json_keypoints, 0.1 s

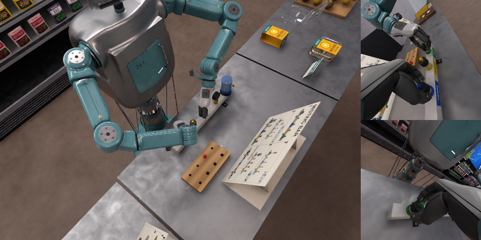R 390 -119 89, 0 0 -100, -83 55 0, 38, tips 15 20 125, 22 73 125, 4 73 126. L 386 58 89, -1 1 -100, -49 87 1, 37, tips 15 -21 124, 21 -72 125, 4 -73 125. Base. Camera 775 -449 1049, -39 35 -85, 76 64 -9
{"right": {"points": [389.9, -119.3, 208.6, 413.6, -134.9, 88.5, 365.4, -103.2, 88.7], "thumb": [15.2, 20.3, 124.6], "index": [21.6, 72.7, 125.1], "middle": [4.4, 73.4, 125.7]}, "left": {"points": [386.6, 57.1, 208.7, 371.6, 82.5, 88.9, 399.6, 33.1, 88.4], "thumb": [15.2, -20.7, 124.4], "index": [20.8, -72.2, 125.2], "middle": [4.3, -72.8, 125.0]}, "base": [0.0, 0.0, 0.000]}

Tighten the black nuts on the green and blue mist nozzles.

{"right": {"points": [390.7, -119.8, 207.6, 418.9, -124.5, 87.5, 361.6, -115.0, 87.7], "thumb": [15.2, 20.4, 124.7], "index": [21.5, 72.7, 125.1]}, "left": {"points": [388.8, 58.1, 208.7, 365.6, 74.6, 88.7, 411.5, 41.2, 88.6], "thumb": [14.6, -20.5, 124.3], "middle": [4.3, -72.8, 124.9]}}
